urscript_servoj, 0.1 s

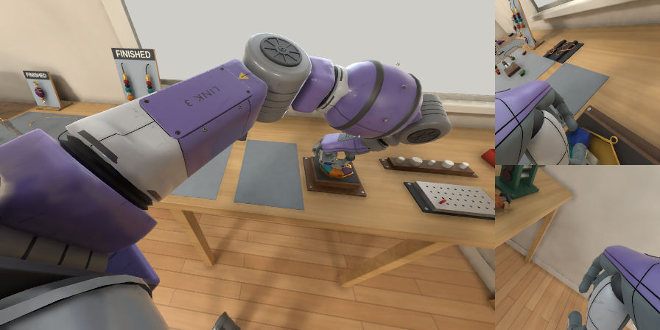R joints 154 78 -115 97 -117 88 -107, 505 -506 166, 0 0 -100, 56 -83 0, 16, tips 17 25 107, 17 69 108, 6 43 74, -10 40 66. L joints 127 6 -112 64 86 -106 155, 586 94 41, 9 2 -100, 16 -99 0, 11, tips 18 -28 107, 18 -64 108, 6 -45 63, -10 -42 56. Torso joints 393. Base. Head 40 46. Camera 161 52 392, 54 45 -71, 64 -77 0
servoj([2.6951, 1.3550, -2.0145, 1.7009, -2.0495, 1.5273, -1.8647]) # right
rq_move(212) # right
set_thumb([0.017, 0.025, 0.107]) # right
set_index([0.017, 0.069, 0.108]) # right
set_middle([0.006, 0.043, 0.074]) # right
set_ring([-0.010, 0.040, 0.066]) # right
servoj([2.2096, 0.0999, -1.9565, 1.1172, 1.5015, -1.8518, 2.7105]) # left
rq_move(226) # left
set_thumb([0.018, -0.028, 0.107]) # left
set_index([0.018, -0.064, 0.108]) # left
set_middle([0.006, -0.045, 0.063]) # left
set_ring([-0.010, -0.042, 0.056]) # left
set_torso([0.393])
set_base([0.000, 0.000, 0.0000])
set_head([0.6969, 0.7947])

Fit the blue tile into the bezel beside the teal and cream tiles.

rq_move(211) # right
set_thumb([0.016, 0.025, 0.107]) # right
servoj([2.2092, 0.1007, -1.9569, 1.1161, 1.5006, -1.8510, 2.7082]) # left
rq_move(255) # left
set_thumb([0.018, -0.030, 0.106]) # left
set_index([0.018, -0.062, 0.107]) # left
